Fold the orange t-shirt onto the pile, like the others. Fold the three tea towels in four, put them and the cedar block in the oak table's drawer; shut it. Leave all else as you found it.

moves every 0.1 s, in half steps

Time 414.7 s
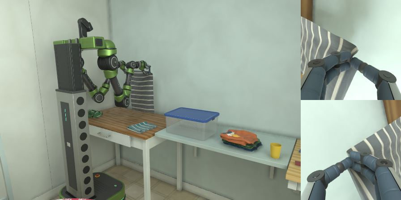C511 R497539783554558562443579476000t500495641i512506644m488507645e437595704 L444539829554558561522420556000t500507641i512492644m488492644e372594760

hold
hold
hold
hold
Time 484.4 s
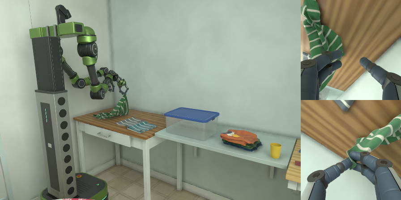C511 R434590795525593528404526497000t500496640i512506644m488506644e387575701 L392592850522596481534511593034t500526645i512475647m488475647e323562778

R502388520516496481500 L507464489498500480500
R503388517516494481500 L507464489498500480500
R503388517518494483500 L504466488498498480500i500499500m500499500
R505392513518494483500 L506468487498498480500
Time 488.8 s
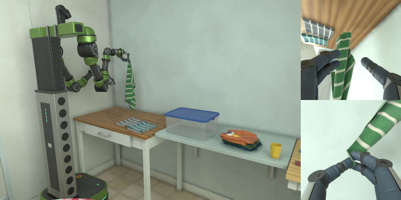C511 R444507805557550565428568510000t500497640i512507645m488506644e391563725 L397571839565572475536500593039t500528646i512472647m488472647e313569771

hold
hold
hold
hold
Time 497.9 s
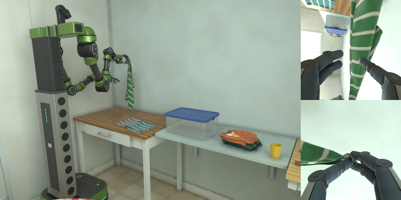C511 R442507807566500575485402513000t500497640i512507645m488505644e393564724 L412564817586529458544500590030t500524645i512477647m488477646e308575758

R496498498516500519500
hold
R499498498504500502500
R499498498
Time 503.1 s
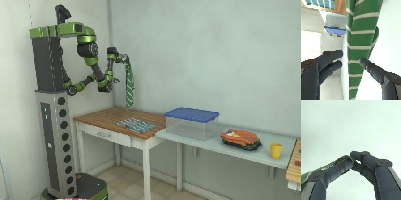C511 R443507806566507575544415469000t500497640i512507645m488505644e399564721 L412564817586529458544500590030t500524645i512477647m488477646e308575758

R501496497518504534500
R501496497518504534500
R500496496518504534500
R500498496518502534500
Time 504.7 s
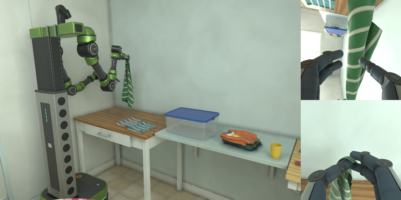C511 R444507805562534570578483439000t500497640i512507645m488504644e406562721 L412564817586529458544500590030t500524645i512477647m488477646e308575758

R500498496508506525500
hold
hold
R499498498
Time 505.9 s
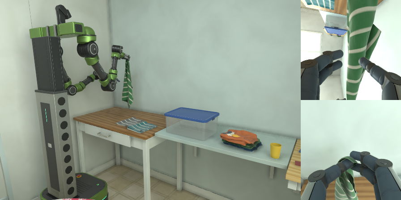C511 R444507805560538570578492438000t500497640i512507645m488504644e407562722 L412564817586529458544500590030t500524645i512477647m488477646e308575758

hold
hold
hold
hold
hold
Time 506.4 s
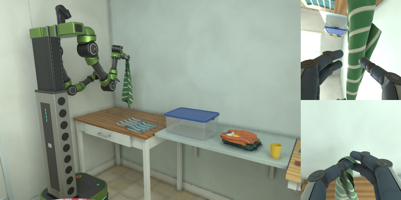C511 R444507805560538570578492438000t500497640i512507645m488504644e407562722 L412564817586529458544500590030t500524645i512477647m488477646e308575758

R498496497500508512500
R499496498498512524500
R497494499499518533500
R498494501499518538500
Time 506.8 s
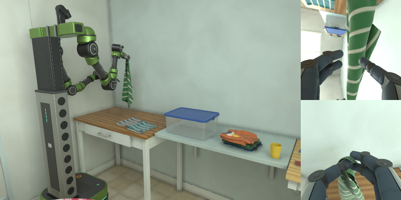C511 R444507805560546566574501433000t500497640i512507645m488504644e407560724 L412564817586529458544500590030t500524645i512477647m488477646e308575758

R497492499499518538500
R499492498498518539500
R499494498498518539500
R499494498498518539500
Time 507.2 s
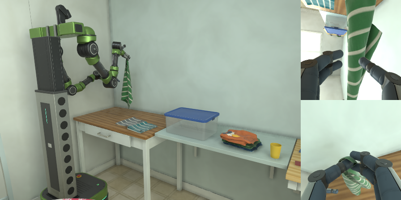C511 R444506805555559559565516425000t500497640i512507645m488504644e409556729 L412564817586529458544500590030t500524645i512477647m488477646e308575758

R499494498499518538500
R500494500499520538500
R498496501500522535500
R498494501499526533500
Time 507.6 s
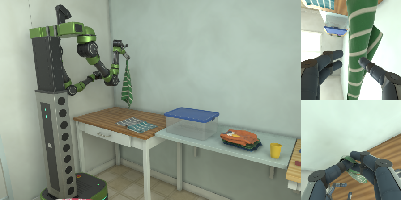C511 R444506806547570553551527418000t500497640i512507645m488504644e412552732 L412564817586529458544500590030t500524645i512477647m488477646e308575758

R496496500498528532500
R497494499497530530500
R497494499497530530500
R498496501497530530500
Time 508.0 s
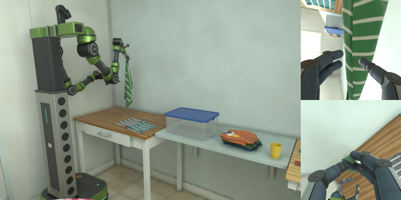C511 R444506806542579544531533411000t500497640i512507645m488504644e412548736 L412564817586529458544500590030t500524645i512477647m488477646e308575758

R498496501499530529500
R498496501499530529500
R497494499499532529500
R497496499497532530500
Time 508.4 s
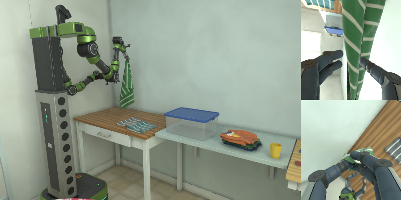C511 R443505806535586537509536407000t500497640i512507645m488504644e412544740 L412564817586529458544500590030t500524645i512477647m488477646e308575758

R497496499497530530500
R500496500499528529500
R499496498498520520500
R499496498500512512500
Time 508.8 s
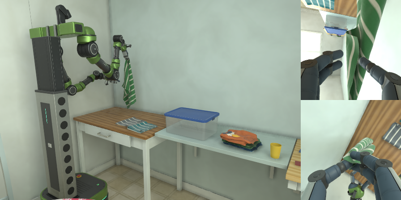C511 R443505806527591531491534407000t500497640i512507645m488504644e413540743 L412564817586529458544500590030t500524645i512477647m488477646e308575758

hold
R498498497
hold
hold
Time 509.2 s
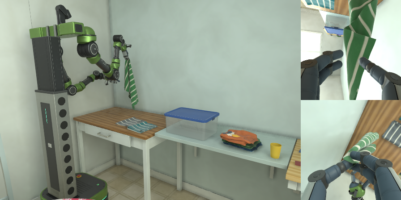C511 R443505806527591531489534407000t500497640i512507645m488504644e413540743 L412564817586529458544500590030t500524645i512477647m488477646e308575758

hold
hold
hold
hold
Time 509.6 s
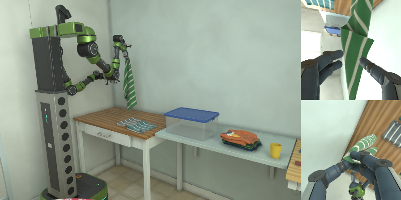C511 R443505806527591531489534407000t500497640i512507645m488504644e413540743 L412564817586529458544500590030t500524645i512477647m488477646e308575758

hold
hold
hold
hold
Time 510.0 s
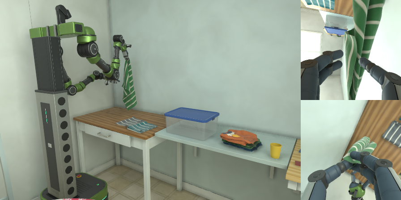C511 R443505806527591531489534407000t500497640i512507645m488504644e413540743 L412564817586529458544500590030t500524645i512477647m488477646e308575758

hold
hold
hold
hold
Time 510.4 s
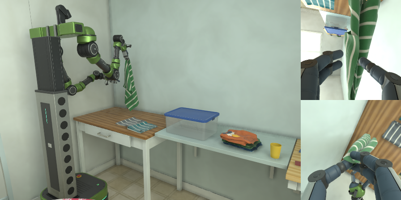C511 R443505806527591531489534407000t500497640i512507645m488504644e413540743 L412564817586529458544500590030t500524645i512477647m488477646e308575758

hold
hold
hold
hold
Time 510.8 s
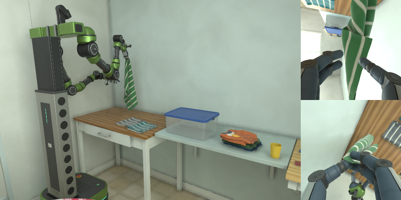C511 R443505806527591531489534407000t500497640i512507645m488504644e413540743 L412564817586529458544500590030t500524645i512477647m488477646e308575758

hold
hold
hold
hold
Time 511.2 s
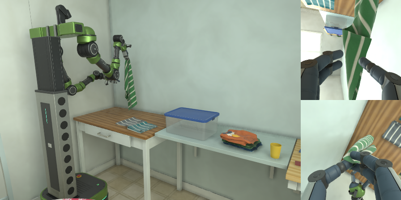C511 R443505806527591531489534407000t500497640i512507645m488504644e413540743 L412564817586529458544500590030t500524645i512477647m488477646e308575758

hold
hold
hold
hold
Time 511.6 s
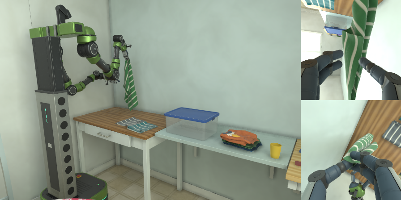C511 R443505806527591531489534407000t500497640i512507645m488504644e413540743 L412564817586529458544500590030t500524645i512477647m488477646e308575758

hold
hold
hold
hold
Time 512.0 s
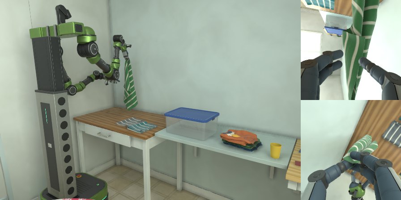C511 R443505806527591531489534407000t500497640i512507645m488504644e413540743 L412564817586529458544500590030t500524645i512477647m488477646e308575758

hold
hold
hold
hold
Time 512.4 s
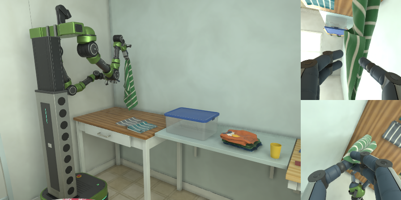C511 R443505806527591531489534407000t500497640i512507645m488504644e413540743 L412564817586529458544500590030t500524645i512477647m488477646e308575758

hold
hold
hold
hold
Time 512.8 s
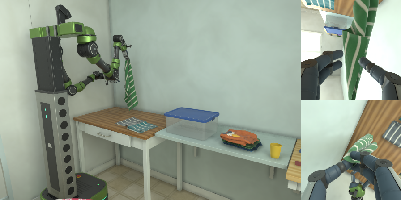C511 R443505806527591531489534407000t500497640i512507645m488504644e413540743 L412564817586529458544500590030t500524645i512477647m488477646e308575758

hold
hold
hold
hold
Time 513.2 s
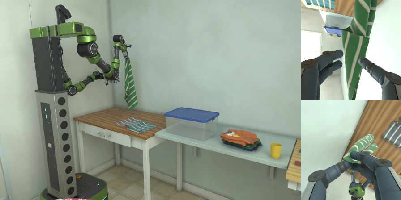C511 R443505806527591531489534407000t500497640i512507645m488504644e413540743 L412564817586529458544500590030t500524645i512477647m488477646e308575758

hold
hold
hold
hold
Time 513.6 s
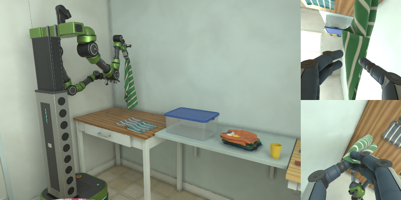C511 R443505806527591531489534407000t500497640i512507645m488504644e413540743 L412564817586529458544500590030t500524645i512477647m488477646e308575758

hold
hold
hold
hold
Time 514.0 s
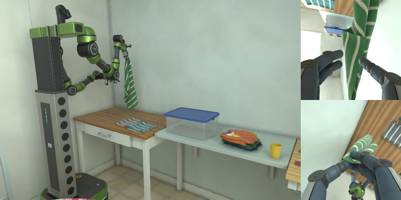C511 R443505806527591531489534407000t500497640i512507645m488504644e413540743 L412564817586529458544500590030t500524645i512477647m488477646e308575758

hold
hold
hold
hold
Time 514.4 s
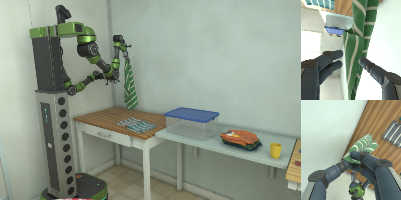C511 R443505806527591531489534407000t500497640i512507645m488504644e413540743 L412564817586529458544500590030t500524645i512477647m488477646e308575758

hold
hold
hold
hold
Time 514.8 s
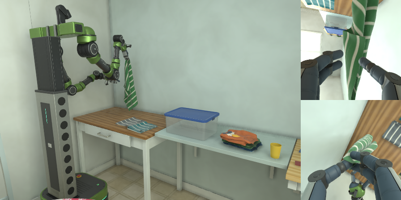C511 R443505806527591531489534407000t500497640i512507645m488504644e413540743 L412564817586529458544500590030t500524645i512477647m488477646e308575758

hold
hold
hold
hold
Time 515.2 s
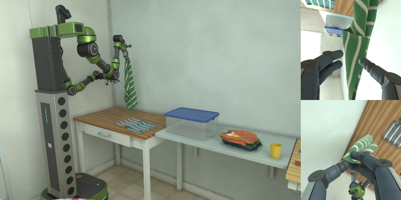C511 R443505806527591531489534407000t500497640i512507645m488504644e413540743 L412564817586529458544500590030t500524645i512477647m488477646e308575758

hold
hold
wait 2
R499508498498490497500 L500506500
R499518498495480491500 L499516503
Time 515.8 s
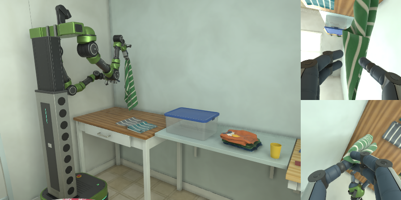C511 R443506806527591531492534406000t500497640i512507645m488504644e413540743 L412564817586529458544500590030t500524645i512477647m488477646e308575758

R499528498494472490500 L499522503
R498530497493470488500 L499526505
R498530497491470489500 L499526505
R498530497491470489500 L499526505
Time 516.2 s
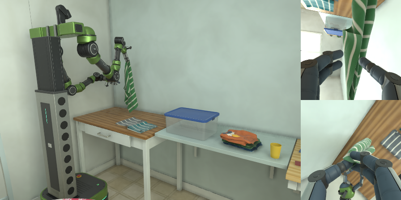C511 R443511806528591531510530405000t500497640i512507645m488505644e413543740 L412568818586529458544500590030t500524645i512477647m488477646e307575758

R499532498491470489500 L499524505500498500500
R499532498493470488500 L499524505
R499530498493470488500 L499524505
R498530497491470489500 L499526505
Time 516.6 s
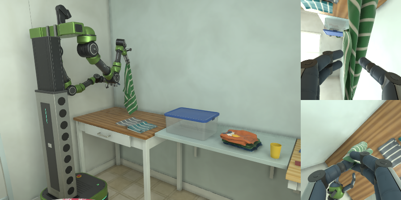C511 R443516806528591532525525406000t500497640i512506645m488505644e414546737 L412572819586529459543501590030t500524645i512477647m488477646e307575758

R496530498491468489500 L500524504
R496530498491468489500 L500526504
R497530499494468490500 L499524505
R499530498494470490500 L499524505502498499500
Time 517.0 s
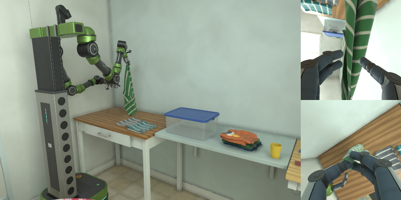C511 R443522807528590532545517413000t500497640i512506645m488506644e414548735 L412577821586529459543501590030t500524645i512477647m488477646e307575758

R499530498491470489500 L499524505
R498528497491472489500 L499524503
R498520497493480492500 L499518503
R498510497498488497500 L498508501
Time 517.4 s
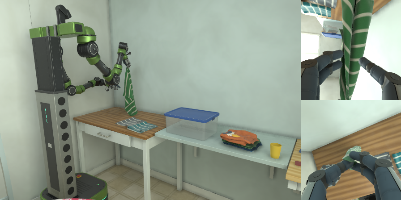C511 R443526807529590533558511419000t500497640i512506645m488506644e414550733 L412581822587529460542500591030t500524645i512477647m488477646e307575758

hold
hold
hold
R499498498
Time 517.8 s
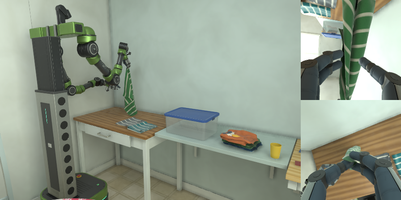C511 R443526806528590533559511420000t500497640i512506645m488506644e414550733 L412581822587529460542500591030t500524645i512477647m488477646e307575758

hold
hold
hold
hold
hold
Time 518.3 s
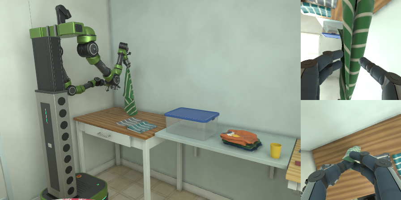C511 R443526807528590533559511420000t500497640i512506645m488506644e414550733 L412581822587529460542500591030t500524645i512477647m488477646e307575758

hold
hold
hold
hold
hold
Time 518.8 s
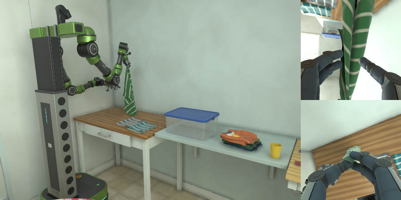C511 R443526807528590533559511420000t500497640i512506645m488506644e414550733 L412581822587529460542500591030t500524645i512477647m488477646e307575758

hold
hold
hold
L502510480488494500500m500501500
L507522461479488501500
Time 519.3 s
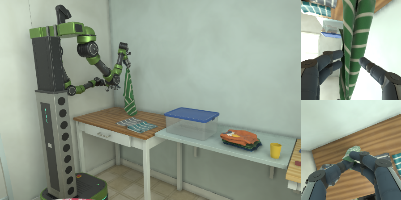C511 R443526807528590533559511420000t500497640i512506645m488506644e414550733 L412582821587528460541502591030t500524645i512477647m488477646e306575758

L510532447471484501500
L512532446469484502500
L514530450469484502500t500499500
L515530456469482502500
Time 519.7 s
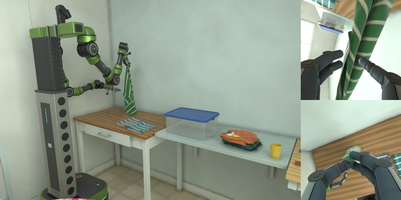C511 R443526806528590533559511420000t500497640i512506645m488506644e414550733 L415587812590523464532519593029t500524645i512477647m488477646e303577751

L519526461469482502500
L520524467469484502500
L521520473478488502500t500496499i500504499m500503499
L523518477t500499500i500501500m500500501
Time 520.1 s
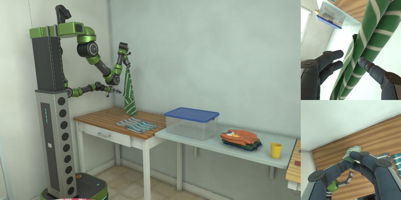C511 R443526807528590533559511420000t500497640i512506645m488506644e415550733 L418591807593518469524534591026t500522645i512479646m488478646e302578747

L527514484m500501500
L530512487m500499500
L530512491i500500501m500501500
L529510490i500501500
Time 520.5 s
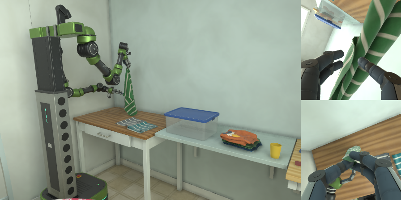C511 R443526807528590533559511420000t500497640i512506645m488506644e414550733 L423594806593518469523535591026t500522645i512478647m488478646e304578747

L529510490i500501500
L528506488
L529506490
L528504488
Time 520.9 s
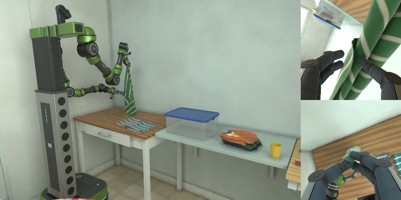C511 R443526807528590533559511420000t500497640i512506645m488506644e414550733 L428595804593518469523535591026t500522645i512479647m488479647e306577748

L526504489
L524502490
L516500492
hold
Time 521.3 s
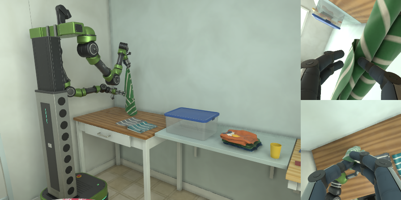C511 R443526807528590533559511420000t500497640i512506645m488506644e414550733 L432596803593518469523535591026t500522645i512479647m488479647e308577749

hold
hold
hold
hold
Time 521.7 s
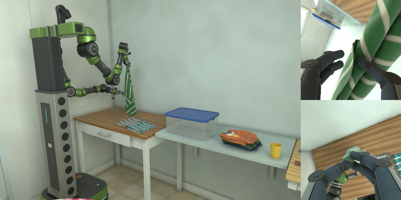C511 R443526807528590533559511420000t500497640i512506645m488506644e414550733 L432596803593518469523535591026t500522645i512479647m488479647e309577749

hold
hold
L497500499
hold
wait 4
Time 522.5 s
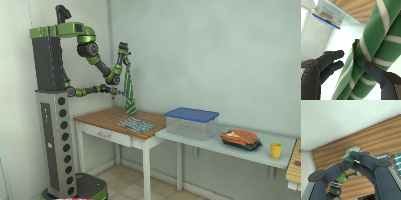C511 R443526807528590533559511420000t500497640i512506645m488506644e415550733 L432596803593518469523535591026t500522645i512479647m488479647e309577749

hold
hold
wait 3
L499498498t500498499i500502499m500502499
L501498497t500491497i500508498m500507498
